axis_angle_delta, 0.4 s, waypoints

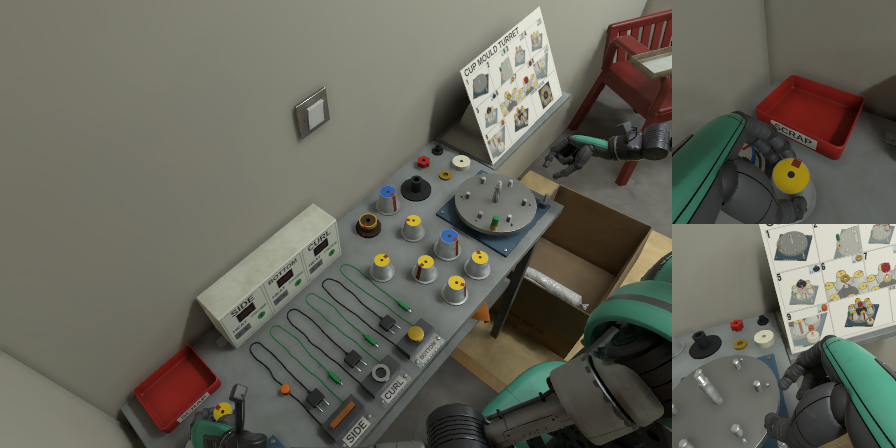R 448 -221 130, 25 66 -71, 94 -35 0, 15, tips 15 25 124, 15 68 125, 6 43 74, -10 40 66, -21 39 59. L 466 751 49, 49 -30 -82, -51 -86 0, 35, tips 15 -18 124, 24 -68 125, 6 -69 125, -10 -40 59, -21 -39 53. Base. Camera 49 647 1000, 55 -30 -78, -58 -81 -10

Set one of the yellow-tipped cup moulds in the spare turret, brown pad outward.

right position: 0.0 0.0 0.0; thumb: 0.0 0.0 0.0; index: 0.0 0.0 0.0; middle: 0.0 0.0 0.0; ring: 0.0 0.0 0.0; little: 0.0 0.0 0.0
left position: 0.1 -1.1 4.3; rotation: 0.08 -0.18 -0.98 0.9; gripper: 2.0; thumb: 0.2 -2.9 -0.8; index: -0.2 1.4 -0.4; middle: 0.0 1.4 -0.5; ring: 0.0 -0.1 -0.2; little: 0.0 -0.1 -0.1
base: 0.0 0.0 0.0
